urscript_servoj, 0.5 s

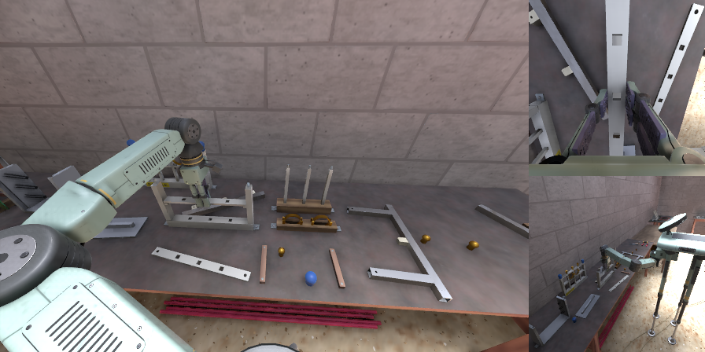R joints -76 104 80 90 73 99 72, 693 248 143, -1 -5 -100, -100 -2 1, 27. Torso joints 571. Base. Head 4 35. Camera 245 6 559, 82 6 -57, 7 -100 0
servoj([-1.3205, 1.8099, 1.4002, 1.5700, 1.2776, 1.7290, 1.2549])
rq_move(197)
set_torso([0.571])
set_base([0.000, 0.000, 0.0000])
set_head([0.0719, 0.6024])

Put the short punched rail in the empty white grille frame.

servoj([-1.3221, 1.8050, 1.4029, 1.5744, 1.2826, 1.7220, 1.2547])
rq_move(167)
set_base([0.000, 0.000, -0.0001])
